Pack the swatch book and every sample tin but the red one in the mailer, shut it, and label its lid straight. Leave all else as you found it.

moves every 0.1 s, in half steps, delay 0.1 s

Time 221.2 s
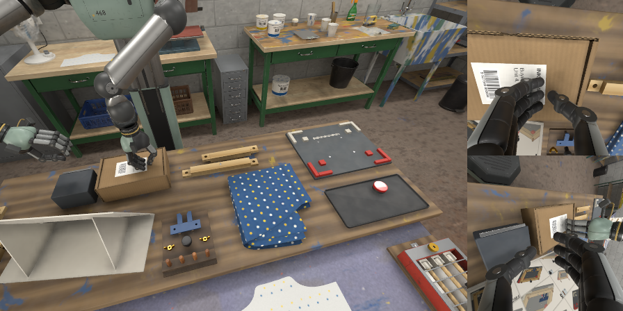C545 R356632388568571518568430519028t500476645i523522647m500522646r477523647e277562441 L417656399504600500597496524004t500513645i523489646m500491646r477491646e453546450

Lm500497501r500497502
hold
hold
R504498501 Li500499501m500496501r500496502
hold
Lm500496502r500495502
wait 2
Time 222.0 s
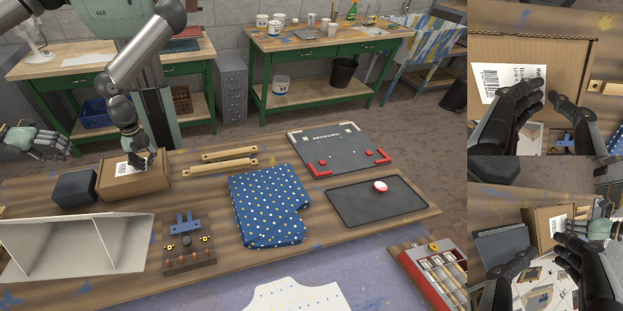C545 R357632388568571518568430519028t500476645i523522647m500522646r477523647e278562441 L417656399503600500597497524006t500513645i523489647m500489646r477490646e453546450

R492492515t500497500i500503500m500503500r500502500 L504490504t500504500i500495500m500492501r500490502
R482486527t500493500i500507500m500507500r500506500 L506474505t500507500i500490500m500487501r500485502
R477482535t500490500i500510500m500510500r500509500 L509452514t500510500i500489500m500488500r500487500e518462500
R474480541t500488500i500511500m500511500r500511500 L517440526t500512500i500489500m500491499r500491499
R473476543t500489500i500510500m500510500r500511500 L531442538t500513500i500490500m500492499r500493499
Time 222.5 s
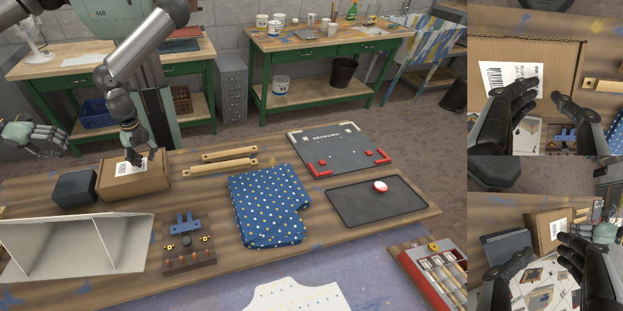C545 R352629393568571518569430519042t500470645i523529647m500529646r477529647e272561445 L419649400504600500597496524024t500520645i523480647m500478647r477477647e457542450

R474478541m500507500 L541450547t500513500i500489500m500491500r500492500
R478482534 L545452548t500513500i500488500m500489500r500490500
R483486528 L544454550t500511500i500490500m500490500r500490500
R491492516 L543456548i500493500
L544456550
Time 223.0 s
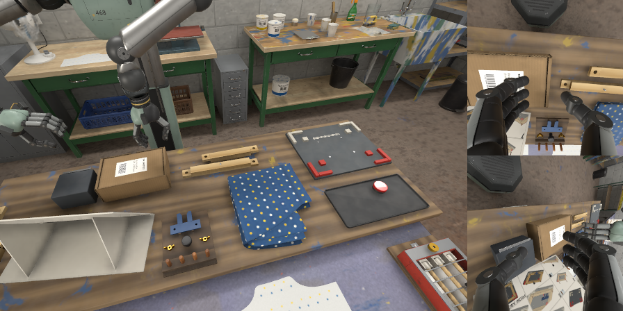C545 R346624401568571518569430519059t500461645i523537647m500537646r477538647e262558453 L429635413503600500597497524054t500536645i523465647m500464647r477465647e474531456

R500498503 L543456548
L540458546e546468530
L532468536e530460524
L520478526e514464515
L511488512e503480505
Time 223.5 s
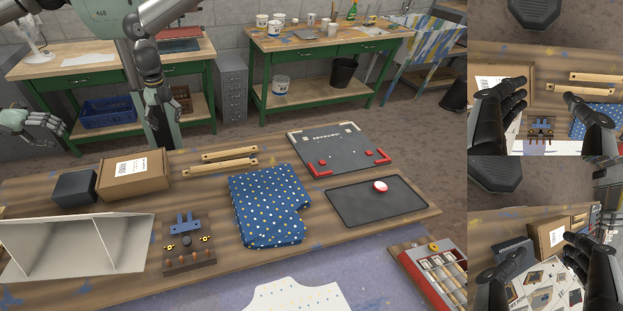C545 R346624402568571518569430519059t500461645i523537647m500537646r477538647e262558454 L439625424503600500597497524059t500539645i523462647m500462646r477462647e488522464

hold
hold
hold
hold
hold
L502498507
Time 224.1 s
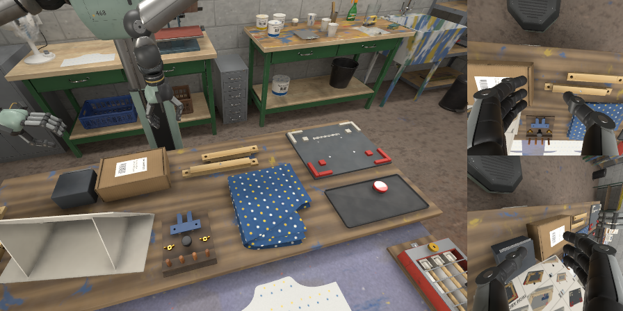C545 R346625401568571518569430519059t500461645i523537647m500537646r477538647e262558453 L439624424503600500597497524059t500539645i523462647m500462646r477462647e489520465

R502498504
R502498504
hold
hold
hold
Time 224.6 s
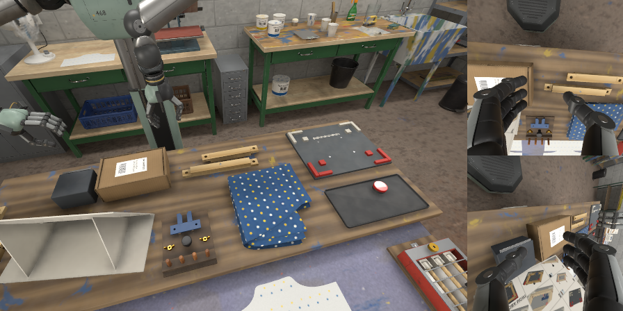C545 R346624402568571518569430519059t500461645i523537647m500537646r477538647e262558454 L439624425504600500597496524059t500539645i523462647m500462646r477462647e489520465

hold
hold
hold
R502498504
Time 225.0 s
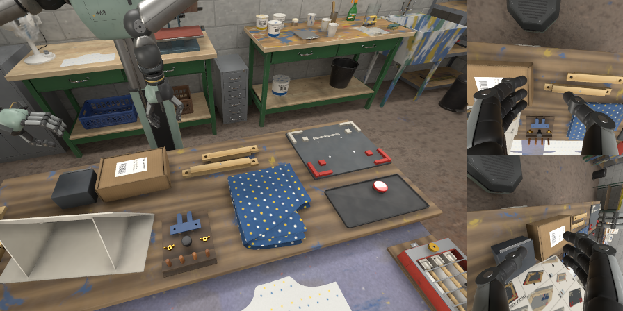C545 R346624402568571518569430519059t500461645i523537647m500537646r477538647e262558454 L439624425504600500597496524059t500539645i523462647m500462646r477462647e489520465

done
